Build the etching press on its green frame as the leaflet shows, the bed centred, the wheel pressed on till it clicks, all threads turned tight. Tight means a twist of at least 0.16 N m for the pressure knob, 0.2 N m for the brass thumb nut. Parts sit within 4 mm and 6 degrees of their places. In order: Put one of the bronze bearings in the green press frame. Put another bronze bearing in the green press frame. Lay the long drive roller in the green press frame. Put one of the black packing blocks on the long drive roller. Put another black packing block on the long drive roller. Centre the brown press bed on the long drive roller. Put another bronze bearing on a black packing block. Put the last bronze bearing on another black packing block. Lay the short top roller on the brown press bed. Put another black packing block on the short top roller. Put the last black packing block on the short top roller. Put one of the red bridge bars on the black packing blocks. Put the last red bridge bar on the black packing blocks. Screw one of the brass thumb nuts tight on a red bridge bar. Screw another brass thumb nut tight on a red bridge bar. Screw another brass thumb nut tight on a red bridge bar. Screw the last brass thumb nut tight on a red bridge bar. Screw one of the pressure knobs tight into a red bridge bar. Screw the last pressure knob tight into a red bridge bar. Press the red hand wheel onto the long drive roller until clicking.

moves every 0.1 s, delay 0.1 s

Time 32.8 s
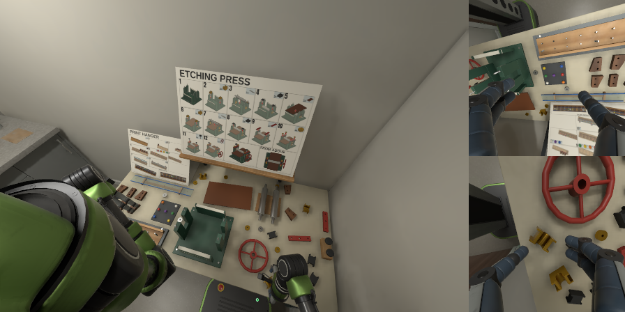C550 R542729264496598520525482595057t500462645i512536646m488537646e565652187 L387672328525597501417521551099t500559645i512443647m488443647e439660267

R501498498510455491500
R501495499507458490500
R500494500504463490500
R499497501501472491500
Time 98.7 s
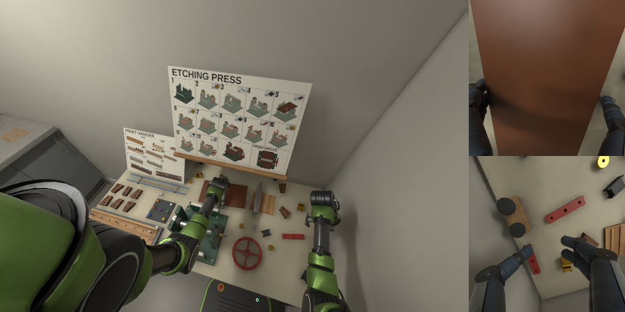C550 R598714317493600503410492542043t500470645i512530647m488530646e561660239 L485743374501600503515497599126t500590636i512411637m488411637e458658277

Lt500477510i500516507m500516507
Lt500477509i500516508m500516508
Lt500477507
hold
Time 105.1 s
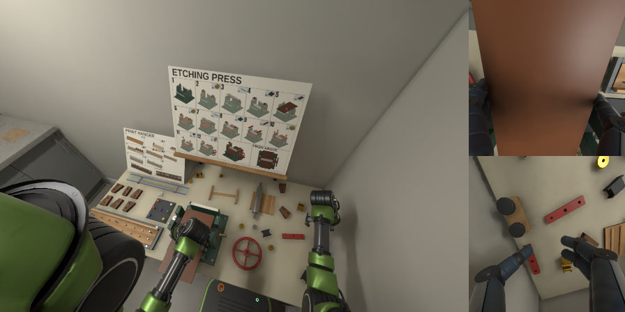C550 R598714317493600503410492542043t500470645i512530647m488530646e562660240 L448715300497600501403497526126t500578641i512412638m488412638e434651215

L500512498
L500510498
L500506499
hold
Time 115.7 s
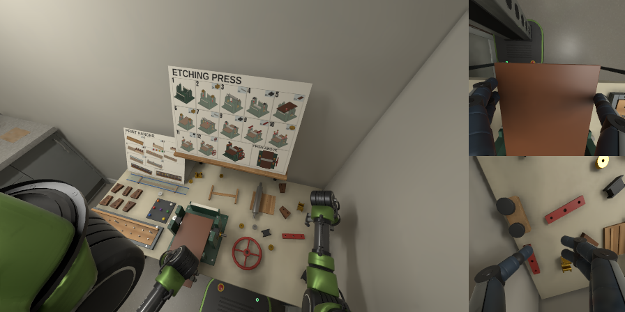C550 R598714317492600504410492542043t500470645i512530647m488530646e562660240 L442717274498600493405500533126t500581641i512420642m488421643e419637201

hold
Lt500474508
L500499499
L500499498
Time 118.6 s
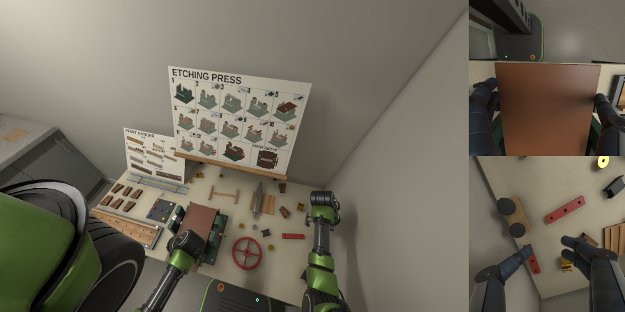C550 R598714317492600504410491542043t500470645i512530647m488530646e561660240 L446717288497600493405500533126t500582641i512420643m488421643e429646209

L506500524
L507500525t500472509m500522507
hold
hold
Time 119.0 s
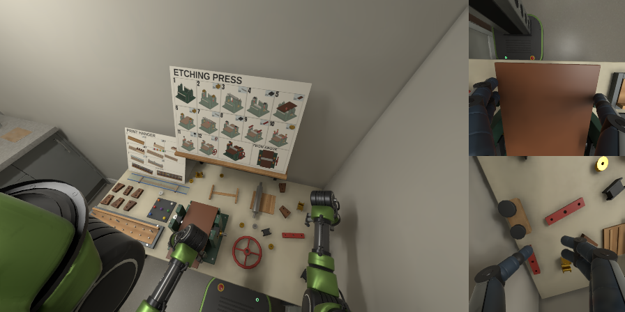C550 R598713319492600504410491542043t500470645i512530647m488530646e562660243 L447717292496600491406499533126t500581641i512420643m488421643e432649215

Lt500478508i500516506m500518506
Lt500473509i500523508m500524508
Lt500481507i500517507m500518507
L503504516t500490504i500512505m500513505
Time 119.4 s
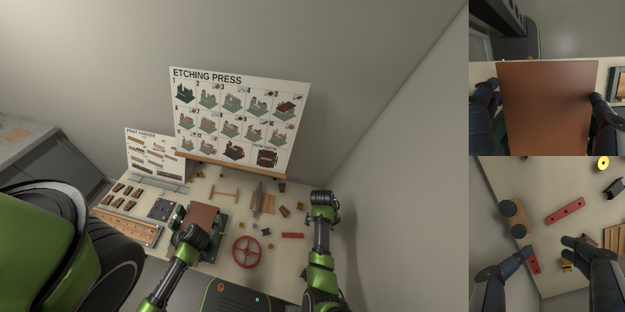C550 R598714319492600504410491542043t500470645i512530647m488530646e561660244 L447716293493599492408496539126t500575644i512421644m488422644e430649216

L502504510t500495502i500508503m500509503
L501503504t500496502i500508503m500509503
L499503499t500497502i500507503m500508503
L498502498t500497502i500506503m500506503
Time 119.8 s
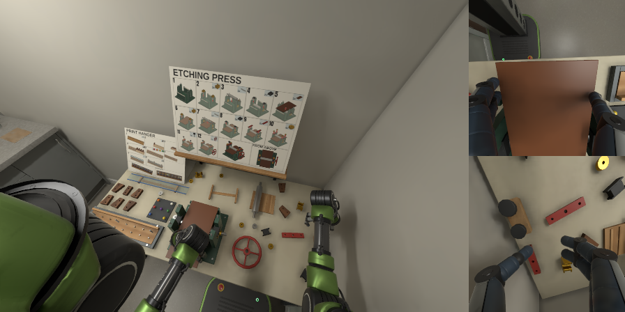C550 R598714319492600504410491542043t500470645i512530647m488530646e562660243 L447716292493600493408497539126t500576644i512421644m488422645e430648215

L498502498t500498501i500505502
Li500504502m500505502
Lt500499501
Lm500504502
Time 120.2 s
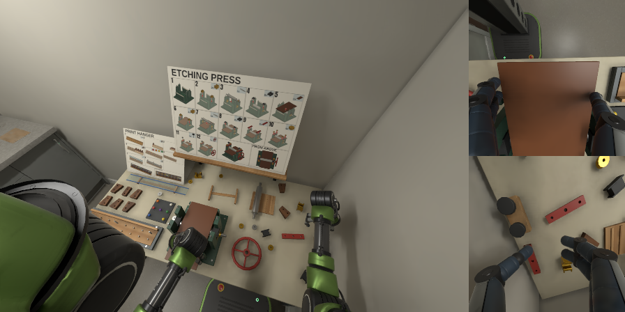C550 R598714317492600504410491542043t500470645i512530647m488530646e561660240 L447715289495600494407498537126t500577644i512422645m488423645e428646210

Lt500498501i500503501
Li500502501
L499504500499497498500t500502498i500498499m500499499
L499503500t500509494i500492494m500492494
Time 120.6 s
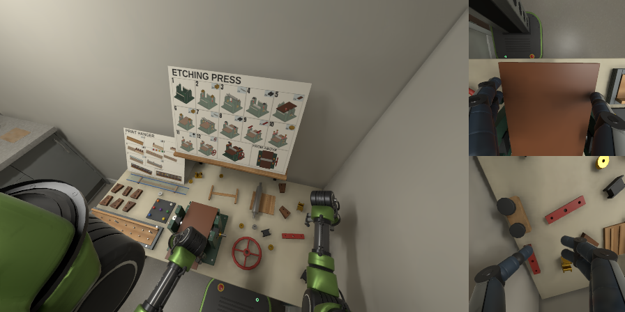C550 R598714317492600504410491542043t500470645i512530647m488530646e561660240 L447715290496600494406499535126t500578644i512423645m488423646e429647210

L497498499t500513491i500488491m500487491
L495492498t500512492i500489492m500487491
L494489491
L494492483t500502498m500497497
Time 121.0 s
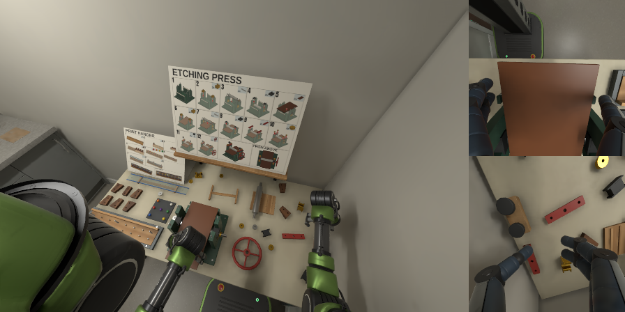C550 R598714317492600504410492542043t500470645i512530647m488530646e562660240 L447715289498600493406500534126t500590636i512413638m488412638e431646208

L493500475500500500500
L492506472m500501500
L493511476
L495513482
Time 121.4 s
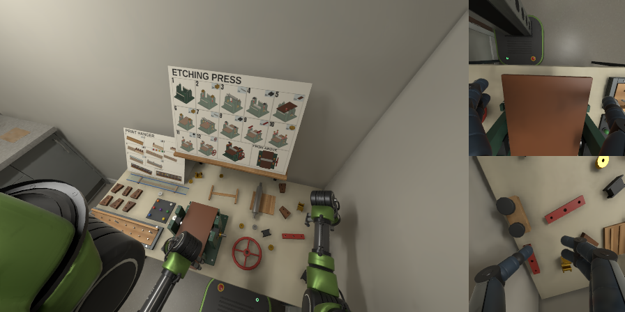C550 R598714317492600504410492542043t500470645i512530647m488530646e561660240 L444714283498600493406500533126t500591634i512410636m488410635e428642203

L497510490
L499506495m500499500
hold
hold
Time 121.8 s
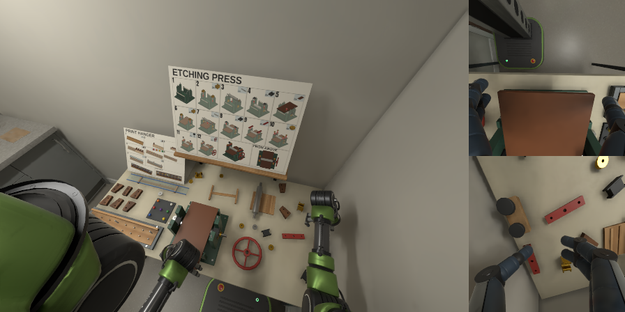C550 R598714317492600504410492542043t500470645i512530647m488530646e562660240 L443717279498600493406501533126t500591634i512410636m488410636e426640201

hold
Lt500497502i500503502m500504503
Lt500490508i500511508m500512509
Lm500511508
Lt500494504i500504503m500506504
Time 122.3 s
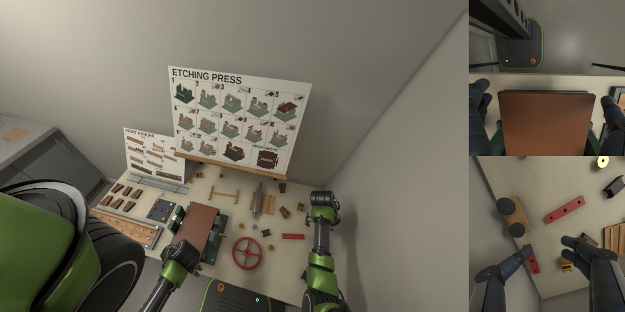C550 R598714317492600504410492542043t500470645i512530647m488530646e562660240 L443717279498600493406501533126t500588637i512413638m488413639e425640201

Lt500498501m500503501
Lt500492503i500504501m500507503
Lt500485506i500511504m500513505
Lt500476508i500517506m500520507
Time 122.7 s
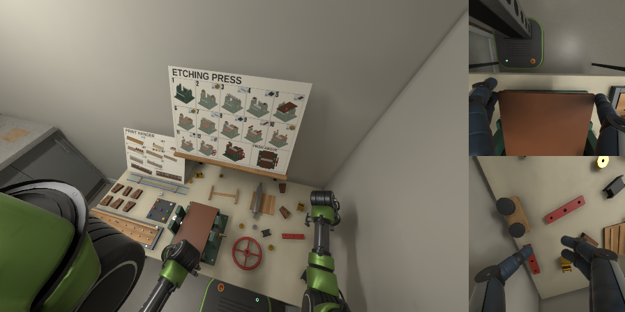C550 R598714317492600504410492542043t500470645i512530647m488530646e562660240 L443717279498600493406500533126t500582641i512420643m488418642e425640201

Lt500473508i500518506m500525508
Lt500478508i500510504m500522508
Lt500487506i500499501m500518508
L500500499500501499500t500492504i500492499m500515507
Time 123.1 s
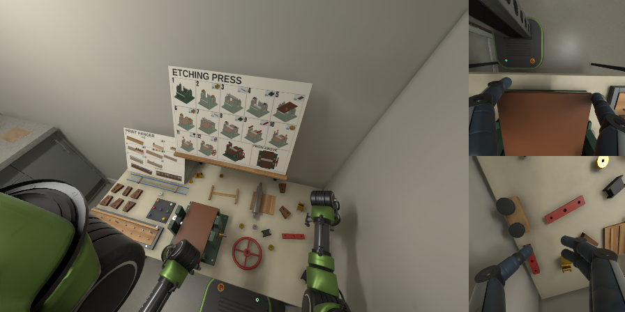C550 R598714317492600504410492542043t500470645i512530647m488530646e562660240 L443717279497600493406500533126t500578643i512437649m488417642e425640201

Lt500496502i500491497m500514506
L500500499t500497501i500492497m500512505
Lt500498501i500493497m500511505
L502499503t500498501i500495498m500509504
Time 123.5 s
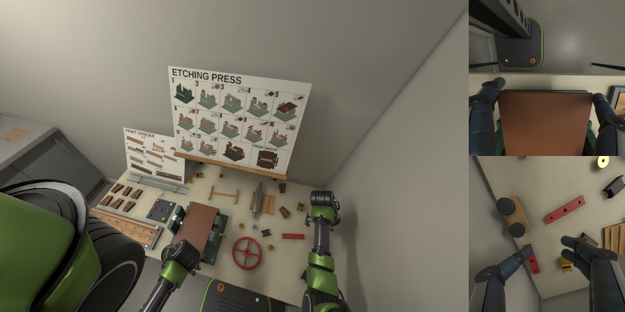C550 R598714317492600504410492542043t500470645i512530647m488530646e561660240 L443717279498600493406500534126t500581642i512427646m488418642e425640201

L503499507500500500500t500498501i500496498
L504499512m500507503
L505499514t500494503i500501500m500509504
L505499515500499500500t500490505i500504502m500512505
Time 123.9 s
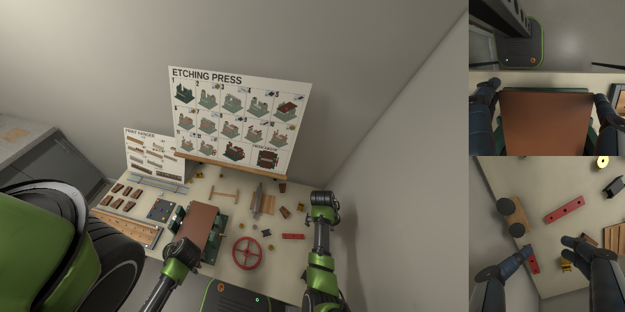C550 R598714317492600504410492542043t500470645i512530647m488530646e562660240 L444717281498600493406500534126t500582641i512423644m488419643e426641203

L505499513t500486506i500508503m500516506
L504500509
L502500504t500492504i500501501m500512505
Lt500495502i500497499m500510504
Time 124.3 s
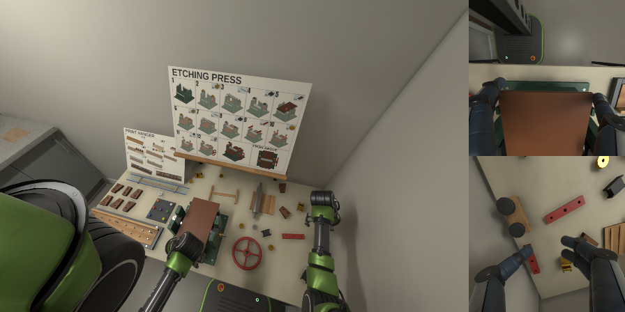C550 R598714317492600504410492542043t500470645i512530647m488530646e561660240 L445717285498600493405500533126t500580642i512430647m488419643e428644206

Lt500496502i500495498m500509504
Lt500497501i500495498m500508504
Lt500498501i500496498m500508503
Li500497499m500507503
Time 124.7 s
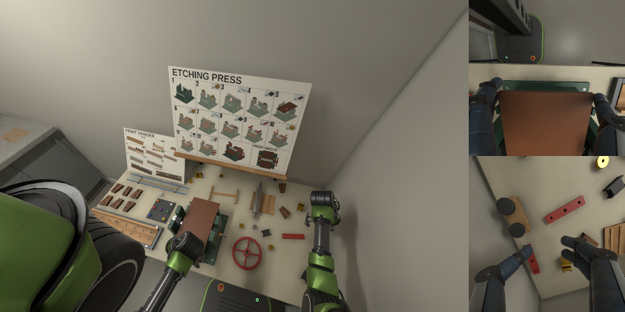C550 R598714317492600504410492542043t500470645i512530647m488530646e561660240 L446717285498600493406500533126t500581642i512424645m488418643e429644206

Li500498499
Lt500496502i500499500m500507503
L499500500t500495502i500501500
hold
Lt500496502
Lt500494503i500502501m500510504
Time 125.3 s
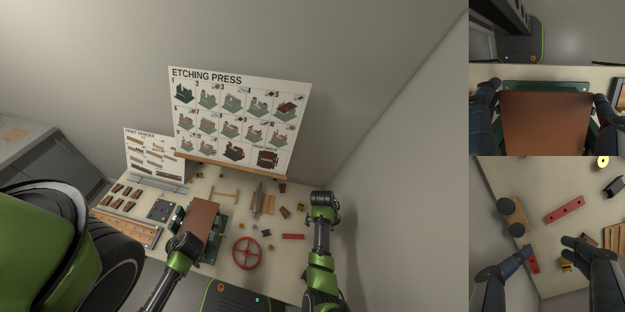C550 R598714317492600504410492542043t500470645i512530647m488530646e561660240 L445717285498600493406500533126t500582642i512423645m488419643e429644206

Lt500489505i500505502m500514506
Lt500486506i500508503m500517506
Lt500493503i500502501m500508504
L500501499500501500500t500501499i500496498m500500499
L500495499t500503498i500493498m500499499
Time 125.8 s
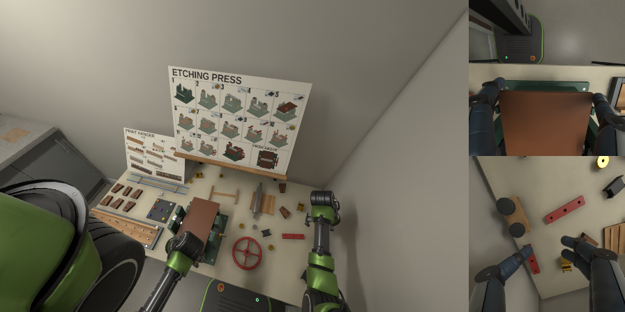C550 R598714317492600504410492542043t500470645i512530647m488530646e561660240 L445717285498600493406500533126t500581642i512429647m488419643e429644206

L501486499500500500500t500504498i500493498m500498499
L500481499t500504498i500494498m500496498
Lt500508494i500488492m500493494
Lt500507494i500488491m500493494
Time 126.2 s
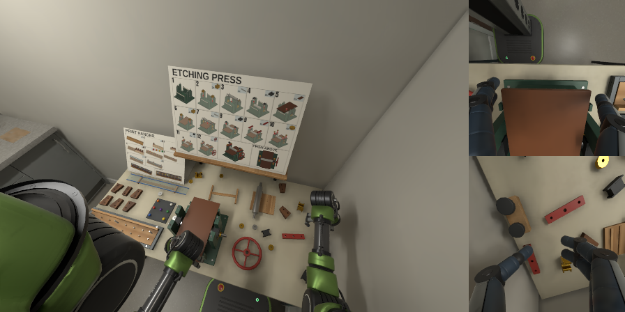C550 R598714317492600504410492542043t500470645i512530647m488530646e561660240 L445714285498600493406500533126t500585640i512421644m488416641e428644206

L500498499t500504496i500491493m500496496
Li500496497
Li500499499
L500498499t500498502i500505504m500503503
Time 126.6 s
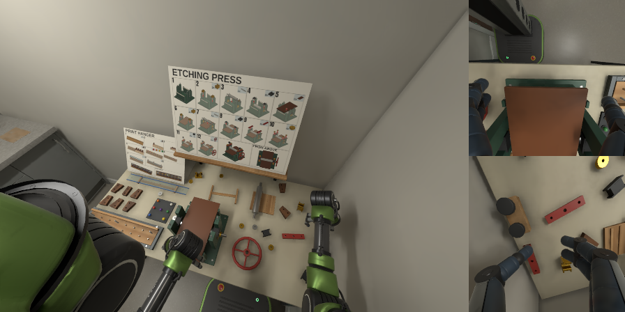C550 R598714317492600504410492542043t500470645i512530647m488530646e561660240 L445712285498600493406500533126t500591635i512410636m488410636e428644205

L500487499t500490508i500513509m500511508
L500475499t500491507i500513508m500511508
L500461500t500489507i500514507m500513508
L499455501t500487505i500513504m500513505
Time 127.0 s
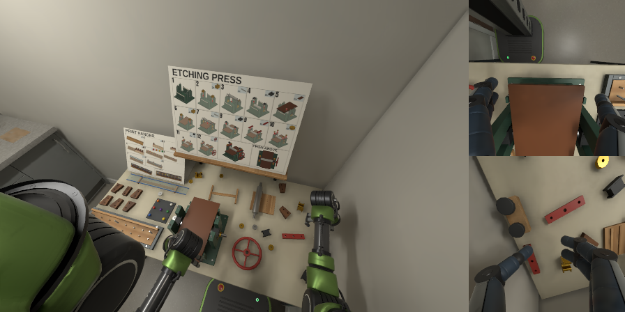C550 R598714317492600504410492542043t500470645i512530647m488530646e561660240 L446707285498600493406500533126t500583641i512421644m488419643e428644205

L497461507498499501500t500487503i500510502m500514502
L495471515496499503500t500490502i500512501m500511501
L490482528494498506500t500487500i500512500m500511500
L484486538492498508500t500488500i500511500m500512500
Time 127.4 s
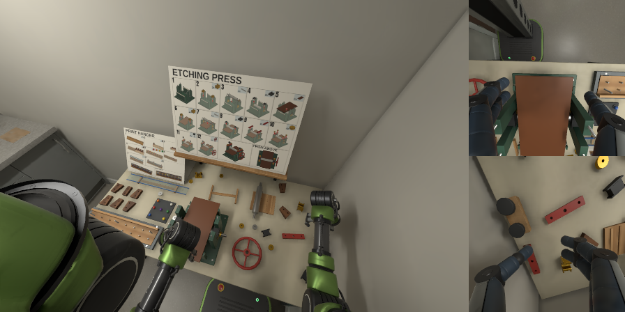C550 R598714317492600504410492542043t500470645i512530647m488530646e562660240 L445695288496600491405499532115t500568646i512436647m488435647e431645207

L474483543491497508500t500489500i500511500m500511500
L464477541492497506500t500489500i500511500m500511500
L450472532494497502500t500488500i500511500m500512500
L438472521497498499500t500489500i500511500m500512500
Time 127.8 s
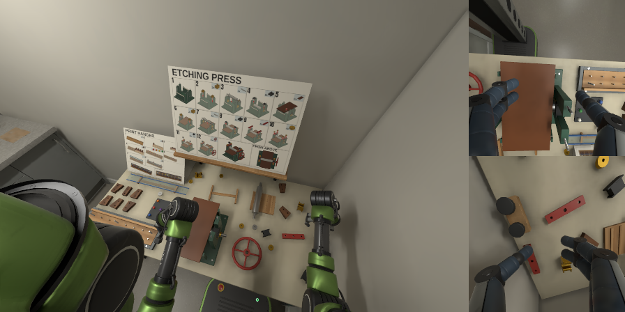C550 R598714317492600504410492542043t500470645i512530647m488530646e561660240 L436689301489598481405495530085t500552646i512450647m488449647e444655221

L427474507501499497500t500489500i500512500m500512500
L421477496505501496500t500489500i500512500m500512500
L420479487509503495500t500488500i500511500m500511500
L426481483511504496500t500496499i500503499m500503499
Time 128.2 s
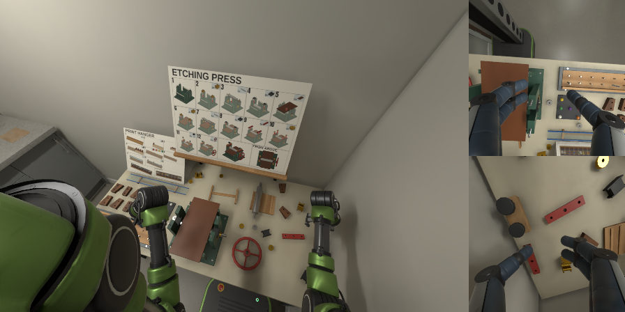C550 R598714317492600504410492542043t500470645i512530647m488530646e561660239 L413681304495598482404500529057t500538646i512464647m488464647e456658232

L440483483510504497500t500485497i500512498m500512498
L456486486508503499500t500496499i500503499m500503499
L475491491t500484496i500512498m500512498
L488496495t500504501i500497501m500498501
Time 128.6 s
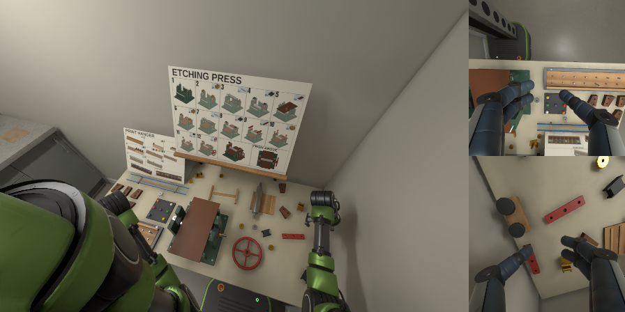C550 R598714317492600504410492542043t500470645i512530647m488530646e562660240 L394676300499600492405501532038t500528644i512473646m488472645e463659241

Li500496501
hold
Lt500503501
hold
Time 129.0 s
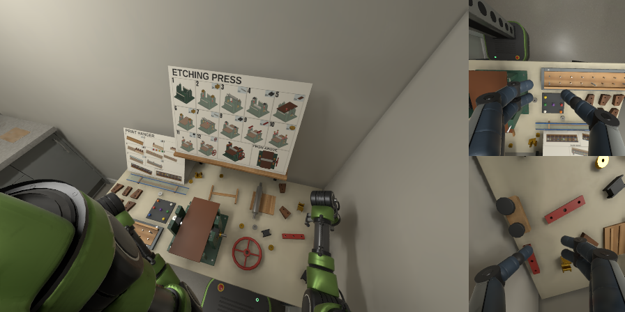C550 R598714317492600504410492542043t500470645i512530647m488530646e561660240 L392676299498600493406500533043t500531645i512470646m488471646e463659242

Lm500499500 B500503500
B500513500
B500526500
B500540499
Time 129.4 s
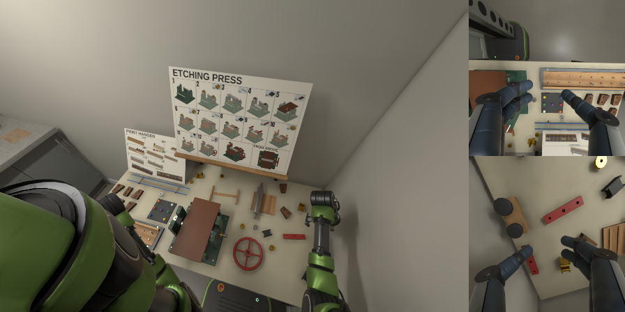C550 R597714317492600504410491542043t500470645i512530647m488530646e560660240 L391675300497600493406500533044t500531645i512470646m488470646e462659242

B500550499
B500556500
B499558500
B499556500
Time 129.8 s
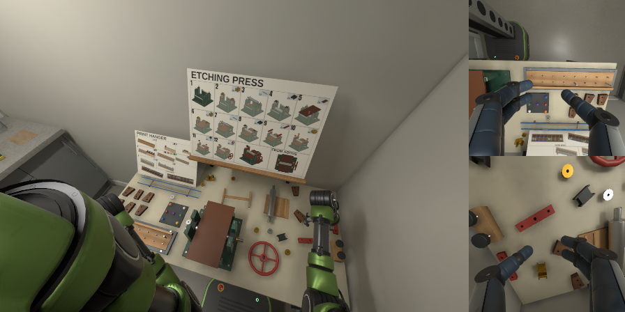C550 R598714317493600504410492542043t500470645i512530647m488530646e565660239 L392676300498600493406500533044t500531645i512470646m488470646e466660242

B500550499
B500539500
B500527500
B500513500
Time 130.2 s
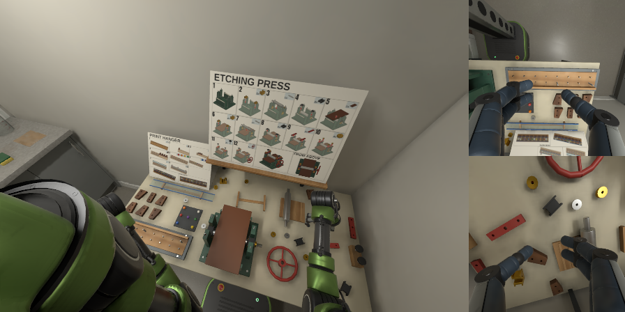C550 R599714316493600504410492542043t500470645i512530647m488530646e565660239 L394676299498600493406501533044t500531645i512470646m488470646e467659241

hold
hold
hold
hold
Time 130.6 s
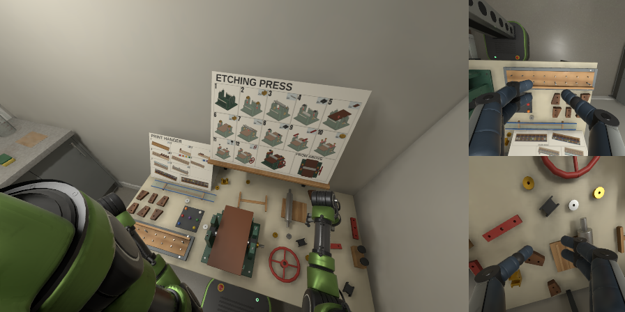C550 R598714317492600504410491542043t500470645i512530647m488530646e561660240 L393675299498600493406500533044t500531645i512470646m488470646e463659242

hold
hold
hold
hold
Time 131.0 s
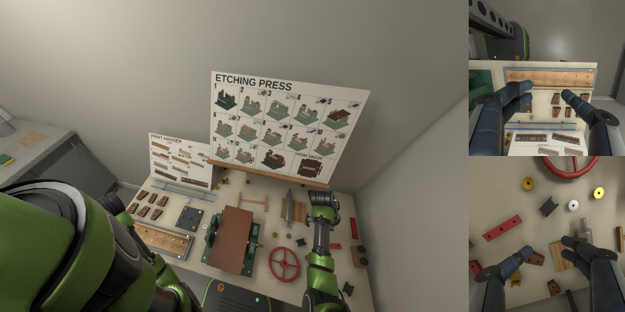C550 R598714317493600504410492542043t500470645i512530647m488530646e562660239 L393676299498600493406500533044t500531645i512470646m488470646e464659242

hold
hold
R500503499e500504500 L500503499e500504500
R499511499e500511500 L499511499e500511500
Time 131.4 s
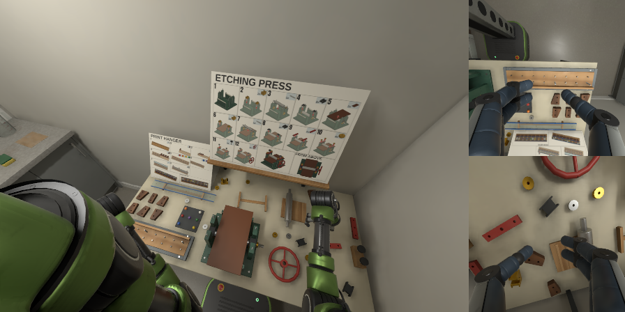C550 R598714317492600504410492542043t500470645i512530647m488530646e561660240 L392676299498600493406500533044t500531645i512470646m488470646e463659242

R499520499e500519500 L499521499e500519499
R500528499e500525500 L500529499e502524498
R500532499e500527500 L500532499e502527498
R500531499e500528500 L500531499e501527499
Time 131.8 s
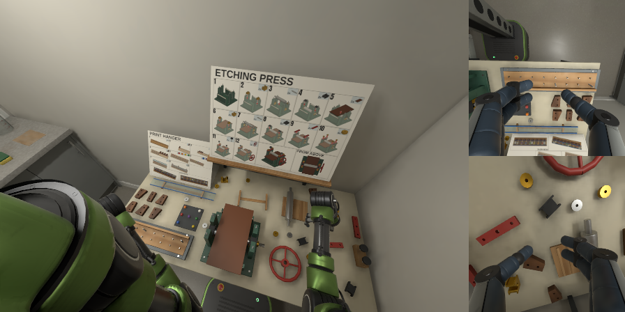C550 R598715317492600504410492542043t500470645i512530647m488530646e562659240 L392677299498600493406500533044t500531645i512470646m488470646e464658242

R500525499e500528500 L500524499e499528501
R500515499e500522500 L500515499e497523503
hold
hold
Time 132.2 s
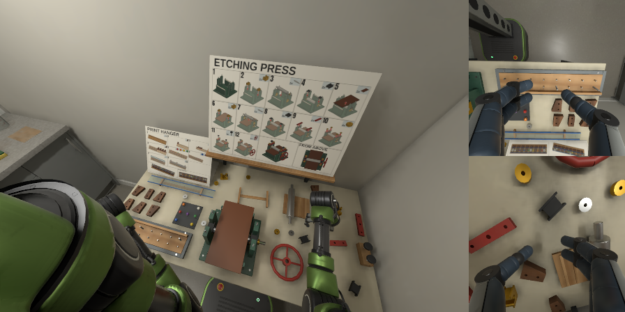C550 R598714317492600504410492542043t500470645i512530647m488530646e561659239 L392676299498600493406500533044t500531645i512470646m488470646e463659242

hold
hold
R510499502501500501500
R522498505502499501500
R540497510504499502500
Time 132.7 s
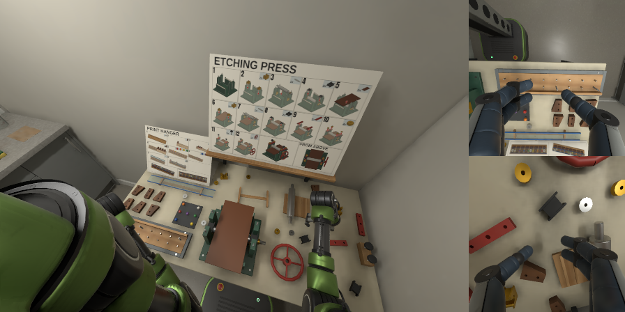C550 R598714317492600504410491542043t500470645i512530647m488530646e562660240 L392676300498600493406500533044t500531645i512470646m488470646e463659242

R554496513505499503500
R563495519505499503500
R566494525504499502500
R564494535501500499500
